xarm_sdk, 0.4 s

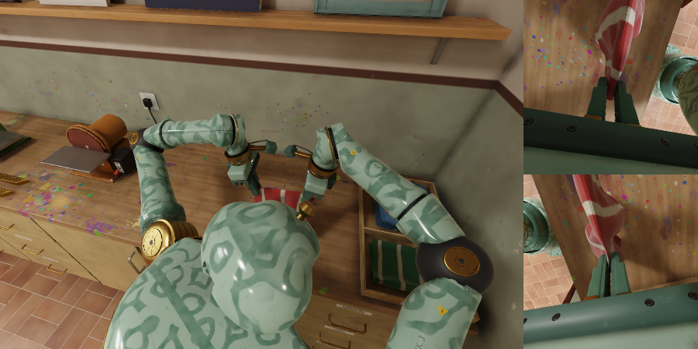R 453 120 223, -2 20 -98, 86 50 9, 4. L 374 242 223, 21 -20 -96, -84 -53 -7, 12. Base. Camera 52 -129 738, 50 53 -68, 72 -69 -1
right.set_servo_cartesian([453.2, 119.9, 222.6, 175.0, -10.7, 121.3])
right.set_gripper_position(33)
left.set_servo_cartesian([373.8, 241.5, 223.3, -175.6, -16.3, -59.1])
left.set_gripper_position(92)
base.move(0.0, 0.0, 0.0)

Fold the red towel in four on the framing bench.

right.set_servo_cartesian([466.1, 142.3, 227.2, 171.3, -11.8, 121.0])
right.set_gripper_position(49)
left.set_servo_cartesian([386.5, 264.0, 228.0, -171.9, -16.2, -59.2])
left.set_gripper_position(50)
base.move(-0.1, 0.1, 0.0)
